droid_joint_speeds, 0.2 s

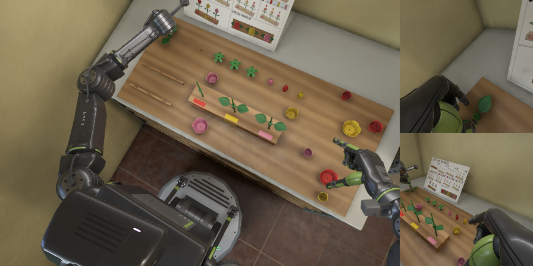R joints 83 88 -65 107 122 -63 9, 419 -318 278, -9 53 -85, 95 30 8, 72, tips 15 -12 123, 16 105 124, 6 44 74, -10 40 66, -22 39 60. L joints 77 36 -79 54 42 -80 94, 661 405 63, 11 -4 -99, -34 -94 0, 15, tips 15 -26 124, 15 -68 125, 7 -44 74, -10 -41 66, -21 -40 59. Torso joints 377. Base. Camera 231 -142 1017, 12 22 -97, 49 -86 -14

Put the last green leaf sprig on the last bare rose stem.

[0.00, 0.00, 0.00, 0.00, 0.00, 0.00, 0.00, 0.25, 0.000, 0.000, 0.000, 0.000, 0.000, 0.000, 0.000, 0.000, 0.000, 0.000, 0.000, 0.000, 0.000, 0.000, 0.000, -0.09, -0.01, 0.00, -0.04, -0.04, 0.09, 0.03, 0.84, 0.000, 0.000, 0.000, 0.000, 0.000, 0.000, 0.000, 0.000, 0.000, 0.000, 0.000, 0.000, 0.000, 0.000, 0.000, 0.000, 0.000, 0.000, 0.00]
